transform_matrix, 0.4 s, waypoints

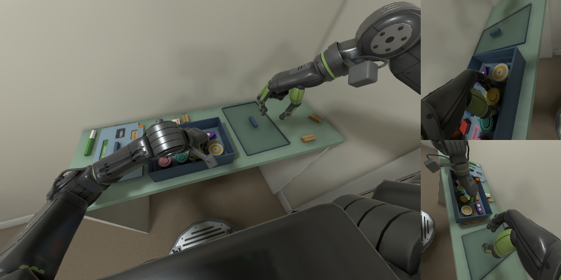R 342 -277 1001, 0 -1 -100, 70 71 -1, 35, tips 15 22 125, 24 72 125, 7 72 125, -10 40 66, -21 39 59. L 372 -52 838, 7 7 -99, -71 71 0, 38, tips 15 -20 124, 24 -73 125, 6 -74 125, -10 -43 56, -22 -42 51. Base. Head -15 52. Camera 94 -22 1266, 60 -16 -79, -27 -96 0
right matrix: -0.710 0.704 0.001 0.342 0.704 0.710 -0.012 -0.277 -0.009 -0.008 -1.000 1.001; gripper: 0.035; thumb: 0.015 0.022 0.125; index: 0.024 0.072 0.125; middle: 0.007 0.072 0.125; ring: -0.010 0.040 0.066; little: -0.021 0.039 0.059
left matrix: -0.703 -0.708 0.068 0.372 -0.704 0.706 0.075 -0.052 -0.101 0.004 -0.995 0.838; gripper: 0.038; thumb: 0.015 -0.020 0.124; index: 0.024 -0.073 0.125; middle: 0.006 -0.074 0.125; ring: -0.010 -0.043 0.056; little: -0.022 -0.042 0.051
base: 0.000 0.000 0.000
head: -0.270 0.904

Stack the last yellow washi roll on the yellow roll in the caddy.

right matrix: -0.710 0.704 0.001 0.342 0.704 0.710 -0.012 -0.278 -0.009 -0.008 -1.000 1.001; gripper: 0.036; thumb: 0.014 0.021 0.125
left matrix: -0.703 -0.708 0.069 0.372 -0.704 0.706 0.074 -0.052 -0.101 0.004 -0.995 0.848; gripper: 0.048; thumb: 0.015 -0.016 0.125; index: 0.024 -0.078 0.125; middle: 0.006 -0.079 0.125; ring: -0.010 -0.043 0.055; little: -0.021 -0.041 0.052
base: 0.000 0.001 0.000
